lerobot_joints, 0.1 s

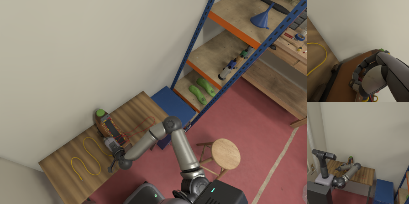R joints 102 28 54 119 18 83 -70, 532 -37 93, 48 -17 -86, 87 4 49, 0, tips 15 31 90, 16 43 92, 6 37 56, -8 35 50. Torso joints 783. Base. Camera 251 88 1043, 27 -46 -84, -68 -71 17
{"j1.pos": 102.1, "j2.pos": 28.1, "j3.pos": 54.3, "j4.pos": 118.6, "j5.pos": 17.7, "j6.pos": 82.7, "j7.pos": -69.9, "grip.pos": 0, "thumb_x.pos": 15.4, "thumb_y.pos": 31.4, "thumb_z.pos": 90.2, "index_x.pos": 16.2, "index_y.pos": 43.2, "index_z.pos": 91.6, "middle_x.pos": 5.8, "middle_y.pos": 36.9, "middle_z.pos": 56.1, "ring_x.pos": -8.3, "ring_y.pos": 34.9, "ring_z.pos": 49.8, "t1.pos": 783.4, "forward.pos": 0.0, "left.pos": 0.0, "turn_left.pos": 0.0}

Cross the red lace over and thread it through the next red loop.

{"j1.pos": 101.6, "j2.pos": 26.9, "j3.pos": 54.6, "j4.pos": 117.7, "j5.pos": 18.0, "j6.pos": 83.0, "j7.pos": -69.7, "grip.pos": 0, "thumb_x.pos": 15.4, "thumb_y.pos": 33.7, "thumb_z.pos": 89.1, "index_x.pos": 16.4, "index_y.pos": 41.1, "index_z.pos": 90.5, "middle_x.pos": 5.8, "middle_y.pos": 37.0, "middle_z.pos": 55.4, "ring_x.pos": -8.3, "ring_y.pos": 34.8, "ring_z.pos": 50.0, "t1.pos": 783.4, "forward.pos": 0.0, "left.pos": -0.1, "turn_left.pos": 0.0}
